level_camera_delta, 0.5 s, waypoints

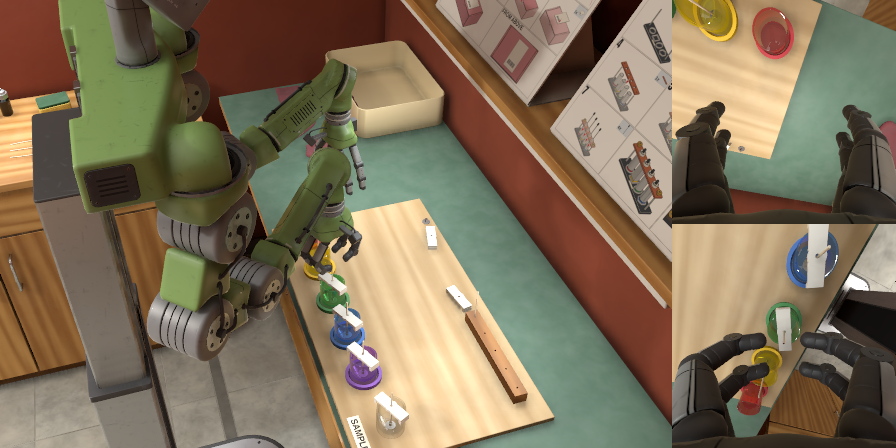R -28 1164 1233, 0 100 0, -76 0 -65, 33, tips 19 -25 130, 18 24 131, -18 24 130, -18 -24 130. L -12 1134 1520, 0 100 0, -53 0 85, 126, tips 18 74 147, 18 -74 146, -18 -74 147, -18 74 147. Base. Camera 1301, -1 65 76, 100 2 0

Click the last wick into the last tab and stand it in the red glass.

R501500497500500500501t500500500i500500500m500500500r500500500 L501499497500500500500t500500500i500500500m500500500r500500500 B500523500
